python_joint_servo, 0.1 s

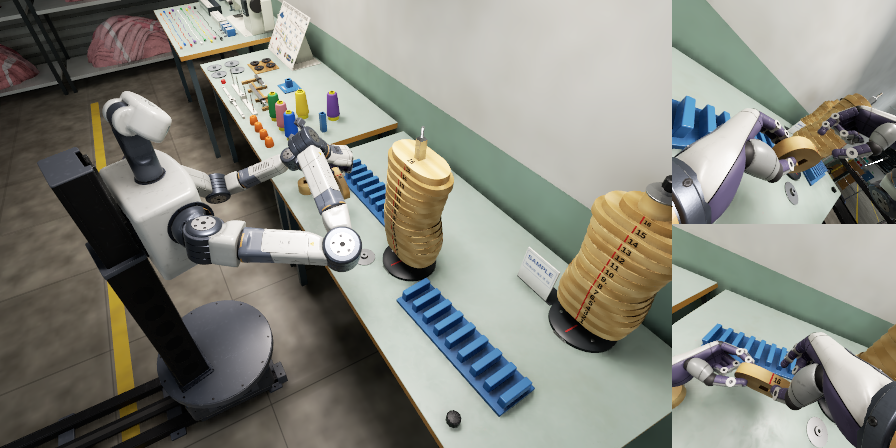R joints 80 47 -57 120 54 -96 85, 556 -166 226, 17 25 -95, 94 -33 8, 18, tips 15 23 124, 15 70 125, 7 44 74, -10 40 66, -22 39 59. L joints 39 10 -35 83 102 -41 24, 583 -109 160, -34 -94 1, -94 34 -8, 17, tips 15 -30 124, 23 -62 126, 6 -62 125, -10 -43 56, -22 -42 50. Torso joints 492. Base. Camera -110 -998 998, 44 58 -69, 76 -65 -6
right.servo_j([1.393, 0.818, -0.999, 2.086, 0.947, -1.679, 1.477])
right.gripper.move(0.018)
right.move_thumb(0.015, 0.023, 0.124)
right.move_index(0.015, 0.070, 0.125)
right.move_middle(0.007, 0.044, 0.074)
right.move_ring(-0.010, 0.040, 0.066)
right.move_little(-0.022, 0.039, 0.059)
left.servo_j([0.683, 0.182, -0.609, 1.448, 1.772, -0.713, 0.412])
left.gripper.move(0.017)
left.move_thumb(0.015, -0.030, 0.124)
left.move_index(0.023, -0.062, 0.126)
left.move_middle(0.006, -0.062, 0.125)
left.move_ring(-0.010, -0.043, 0.056)
left.move_little(-0.022, -0.042, 0.050)
torso.move(0.492)
base.move(0.000, 0.000, 0.000)

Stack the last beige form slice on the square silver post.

right.move_thumb(0.015, 0.024, 0.124)
right.move_middle(0.007, 0.043, 0.073)
right.move_ring(-0.010, 0.040, 0.065)
right.move_little(-0.021, 0.039, 0.059)
left.servo_j([0.684, 0.182, -0.609, 1.448, 1.772, -0.713, 0.414])
left.gripper.move(0.002)
left.move_thumb(0.017, -0.052, 0.116)
left.move_index(0.021, -0.049, 0.122)
left.move_middle(0.005, -0.052, 0.121)
left.move_ring(-0.011, -0.042, 0.057)
